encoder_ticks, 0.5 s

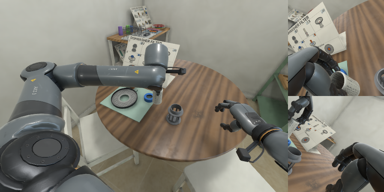R joints 59 81 -55 130 -143 32 -121, 529 -52 164, 46 31 -84, 68 48 55, 41, tips 17 18 123, 26 76 124, 6 76 124, -13 40 67. L joints 56 79 -49 132 56 -91 87, 547 230 178, 0 0 -100, -92 -40 0, 41, tips 17 -14 124, 26 -72 125, 6 -72 125, -13 -42 57. Torso joints 526. Base. Head 32 41. Camera 122 45 527, 64 40 -66, 53 -85 0
2716,2971,1419,3523,423,2410,677,41,17,18,123,26,76,124,6,76,124,-13,40,67,2684,2949,1494,3544,2683,1015,3037,41,17,-14,124,26,-72,125,6,-72,125,-13,-42,57,526,0,0,2048,2415,2515

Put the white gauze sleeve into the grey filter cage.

2716,2970,1419,3523,422,2411,677,41,17,18,123,26,76,124,6,76,125,-13,40,66,2813,2758,1430,3481,2676,913,3067,26,19,-36,120,25,-63,123,6,-61,121,-13,-42,57,527,0,0,2048,2414,2515
